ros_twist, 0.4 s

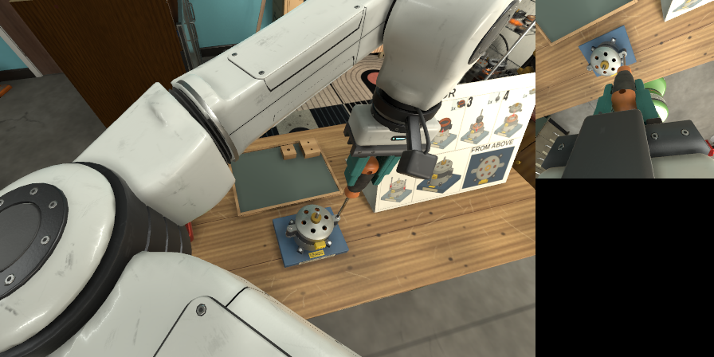R 696 -18 263, -3 1 -100, -17 -99 0, 31. Base. Head -12 56. Camera 512 181 576, 55 -11 -83, -20 -98 0

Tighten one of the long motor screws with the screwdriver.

twist: {linear: {x: 0.003, y: 0.005, z: 0.000}, angular: {x: 0.00, y: 0.00, z: -2.14}}
gripper: {position: 0.000}
cmd_vel: {linear: {x: 0.000, y: 0.000}, angular: {z: 0.000}}
head: {pan: 0.00, tilt: 0.00}
